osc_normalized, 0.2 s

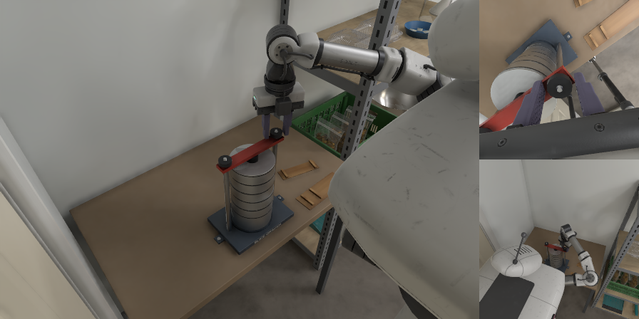R 587 -80 287, -1 1 -100, -41 -91 0, 41. Base. Camera 116 394 809, 58 -44 -68, -62 -79 -2

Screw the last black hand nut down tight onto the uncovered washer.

[0.000, -0.002, 0.000, 0.001, 0.000, 0.009, 0.99, 0.000, 0.000, 0.000]
